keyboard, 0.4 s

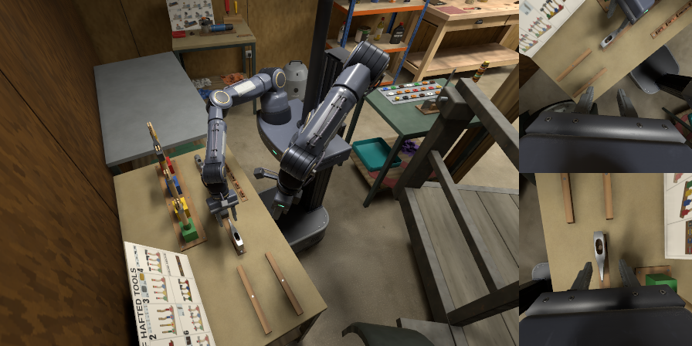R -130 870 528, 15 95 -28, -89 1 -45, 49. L 55 664 444, -17 98 5, 32 0 95, 43. Base. Camera 1746, 0 74 67, 100 1 0

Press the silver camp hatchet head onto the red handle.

R> d25 f25 s23 k1 l1
